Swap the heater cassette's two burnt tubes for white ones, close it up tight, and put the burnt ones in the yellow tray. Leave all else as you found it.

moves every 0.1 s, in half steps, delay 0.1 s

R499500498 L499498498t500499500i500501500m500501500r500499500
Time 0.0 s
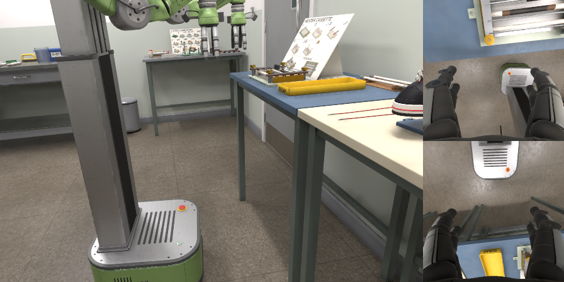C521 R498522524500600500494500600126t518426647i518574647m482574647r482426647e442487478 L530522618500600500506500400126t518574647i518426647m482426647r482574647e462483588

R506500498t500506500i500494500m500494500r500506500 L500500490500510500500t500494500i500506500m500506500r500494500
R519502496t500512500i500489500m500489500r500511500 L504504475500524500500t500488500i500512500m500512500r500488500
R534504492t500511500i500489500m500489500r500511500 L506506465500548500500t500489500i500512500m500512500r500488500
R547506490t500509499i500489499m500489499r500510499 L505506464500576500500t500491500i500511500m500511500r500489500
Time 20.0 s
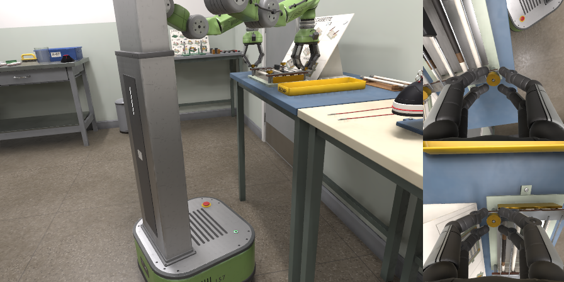C521 R596544573500600500400500504016t518484647i518516647m482516647r482484647e541492518 L547544622500600500404500529017t518517647i518484647m482484647r482516647e481499585

R497498500500620500500 L499498498501620502500
R499498498500620500500 L499498498501620502500
R499498498501620502500e503504500 L499500498500620500500
R499498498501620502500 L499500498500620500500
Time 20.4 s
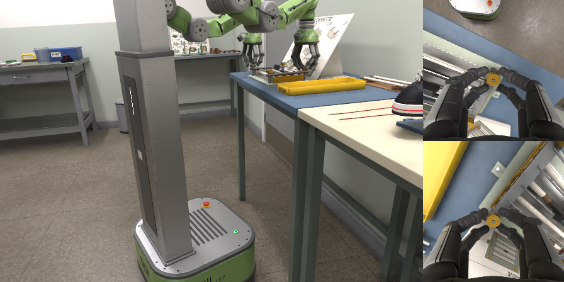C521 R596544573500600501441500580016t518484647i518516647m482516647r482484647e541495519 L547544622500600500463500593017t518517647i518484647m482484647r482516647e482503585

R498500497500620500500 L499498498501618502500e503502500
R499498498500620500500 L499496498501620502500
R497498500501620502500 L496498498500620500500e499498498
R499498498501620502500t500503500i500497500m500497500r500503500 L499498498502620499500t500496500i500503500m500503500r500497500
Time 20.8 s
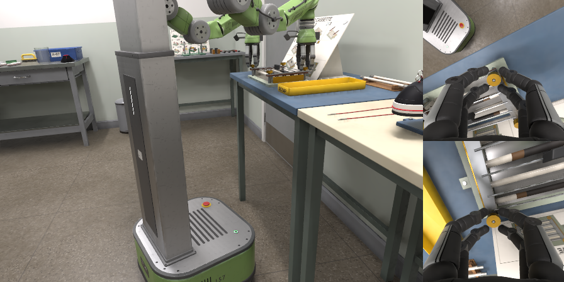C521 R596544573500600500526500597016t518484647i518516647m482516647r482484647e542498519 L547544622500600500549500587017t518517647i518484647m482484647r482516647e482503585

R499500498500618500500t500506500i500495500m500495500r500505500 L499500498500618500500t500494500i500505500m500505500r500494500e499498498
R499498498500620500500 L499498498500620500500t500494500i500506500
R499500498500620500500t500506500i500495500m500495500r500505500 L497500500501620502500t500494500i500506500m500505500r500494500
R499502498500610500500t500506500i500495500m500495500r500505500 L499502498502612499500t500494500i500506500m500505500r500494500
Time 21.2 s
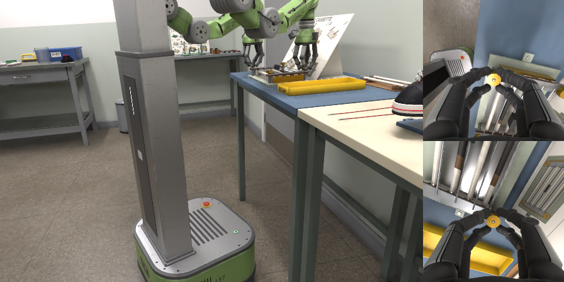C521 R596544573500600500591500540006t518490647i518512647m482511647r482489647e542501520 L546544622500600500599500516004t518510647i518489647m482489647r482511647e482504585

R499500498500570500500t500506500i500495500m500495500r500505500 L499502498500570500500t500494500i500506500m500505500r500494500
R499498498i500495500m500495500r500505500 L499498498500526500500i500505500m500505500
Rt500504498i500496498m500496498r500504498 Lt500497498i500506497m500505498r500494497
Rt500510495i500487494m500487494r500513494 Lt500492495i500513493m500511494r500487493
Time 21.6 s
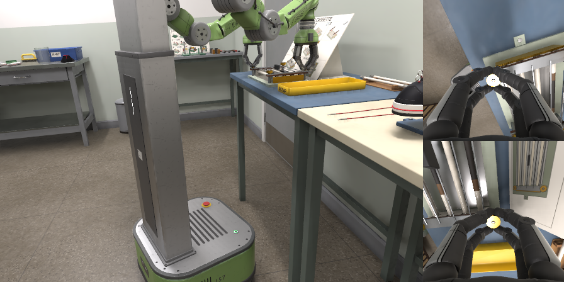C521 R596544573500600500599500511000t518494647i518508647m482507647r482492647e543502520 L547544622500600500599500485000t519506647i518492648m482493647r482507648e483506585

Rt500516492i500479489m500479489r500521489 L499500498t500489493i500517490m500515491r500483490
Rt500518491i500477488m500477488r500523488
R499498498500474500500 L499498498500472500500t500489495i500517492m500515493r500483492
R499498498502426499500r500519489 L499496498500426500500m500514493r500484492
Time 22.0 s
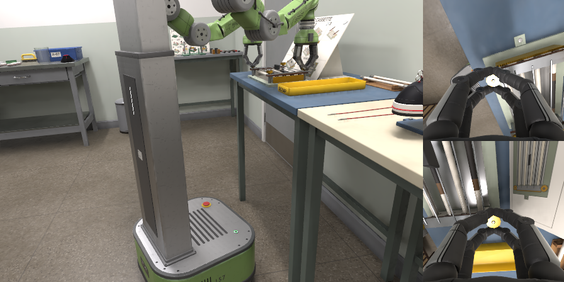C521 R596545573500600500598500518000t519498646i518504645m482503645r482497645e543502520 L547544622500600500600500493000t519504646i518494646m482495645r482505646e483506585

R499498498502392499500t499512493i500483491m500484491r500516491 L499496498500392500500i500517492m500515493r500483492
R499498498500382500500m500484491r500517491 L499498498502382499500t499489494i500517490m500517491r500481490
R499498498500380500500t499514492i500479488m500481489r500520488 L499498498502380499500t499487493i500519489m500517491r500481490
R499498498500380500500 L499498498499380498500t499486493i500520489m500519490r500481489
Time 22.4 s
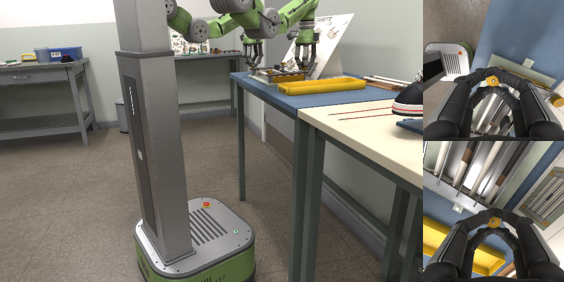C521 R596545573500600501552500585000t519498645i518504646m482502645r482496645e542500519 L547544622500600501572499570000t519503646i518497645m482496645r482502645e481502585

R499498498500380500500 L499498498499380498500i500520489
R499498498499380498500 L499498498500380500500t499486492
R499498498499380498500r500521489 L499498498500380500500t499485492r500480488
R499498498500380500500 L499498498499380498500
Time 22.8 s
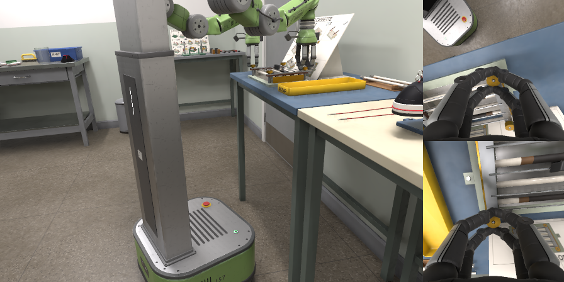C521 R596544573500600500466500594000t519499645i518505646m482502645r482496645e542497519 L547544622500600501491499600000t519503646i518497646m482496645r482502645e481497584

R499498498500380500500e504492499 L499498498499380498500e497486500
R499498498500380500500 L499498498500380500500
R499498498500380500500 L499498498500380500500i500521488
R499498498502380499500t499513493i500479488m500482490r500521488 L499498498499380498500t499486493i500519489m500518490r500482490
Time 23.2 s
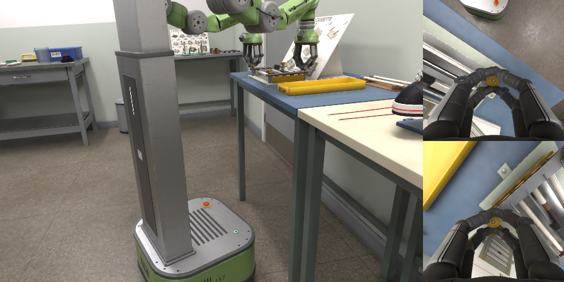C521 R596544573500600500406500533000t519499645i518505646m482502645r482495646e542495519 L547544622500600500417500555000t519503646i518496646m482496645r482502645e480493584

R499498498502380499500i500478488 L499498498499380498500t499485492i500521488m500520489r500480489
R499498498499380498500 L499498498500380500500t499487493i500518490m500517491r500483490
R499498498499380498500e501490504 L499498498500380500500t499485491i500521488m500520489r500480488e499488498
R499498498500380500500t499513493 L499500498499380498500t499488493i500517491m500515492r500484491
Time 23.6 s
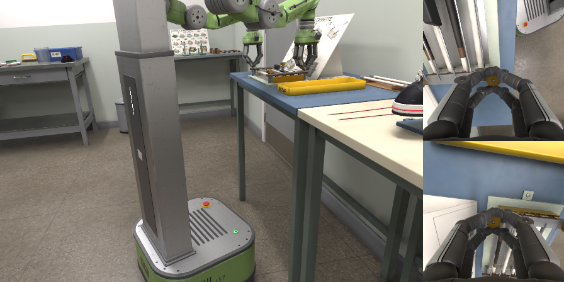C521 R596544573500600500415500447000t519499645i518506646m482501645r482495646e541492519 L547544622500600500405500470000t519503646i518497646m482496645r482502646e480489584

R499498498502380499500r500522488 L499498498499380498500t499487493i500518490m500517491r500482490e500496500
R499500498502378499500m500482489e498492497 L498498497500380500500t499484492i500521488m500520489r500479488e500504500
R499500498500380500500 L499500498500380500500
R499498498500380500500t499513493i500477487 L499500498500380500500r500480488e500502500
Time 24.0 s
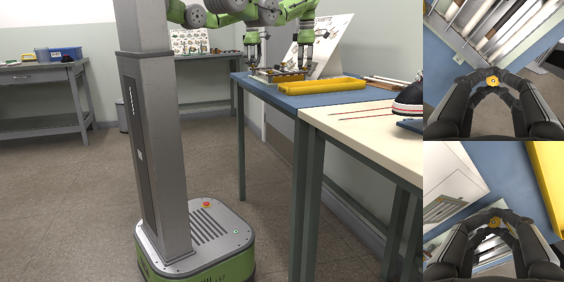C521 R596544573500600500488500401000t519500645i518506647m482501645r482495647e541490518 L547544622500600500464500407000t519504646i518497646m482496646r482502645e480488584

R499500498500380500500e500492500 L499498498500380500500t499488493i500517491m500516491r500485491e500506500
R499500498500380500500 L499500498500380500500t499489495i500515493m500515493r500486493e500506500
R499498498500380500500r500523487 L499500498502378499500t499484491i500521488m500521488r500480488
R499498498502380499500e501490502 L499500498502378499500e500496500
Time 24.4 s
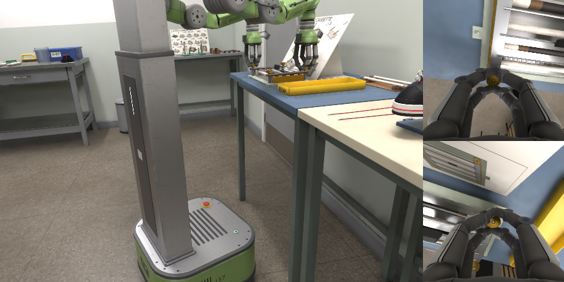C521 R596544573500600500570500429000t519500645i518507647m482501644r482494647e541487518 L547544622500600501550500413000t519504647i518497646m482496646r482502645e479488584

R499498498502406499500t499510494i500479488m500485491r500520488 L499498498499406498500t499486492i500518489m500518490r500483490
R499496498500454500500t499500498i500490494m500497497r500508494 L499498498499456498500t499496497i500506496m500507496r500495496
R499496498500514500500t499488501i500504499m500510502r500495499 L499496498500516500500t499508499i500492500m500494500r500509500
R499496498500574500500t499485502i500510500m500515503r500490500e501500502 L499496498501572502500t499512500i500487501m500489501r500514501e504516502
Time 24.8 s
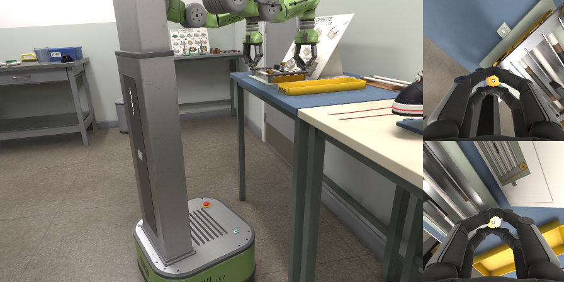C521 R596545573500600500591500458000t519497644i518505645m482502644r482495645e541487518 L547544622500600500577500436000t519504645i518496645m482496645r482503645e479488583

R499494498500608500500t499485502i500512501m500515503r500488501 L499496498500608500500t499514502i500486502m500487502r500515502
R497498500500618500500t500491501i500509501m500512502r500490501 L497496500500620500500i500489501m500488502r500512502
R497500500500620500500t500498501i500503501m500504501r500496501 L499498498500620500500t500502501i500496501m500495501r500504501
R499500498500620500500t500501500r500500501 L499500498501620502500t500499500i500500501m500499500
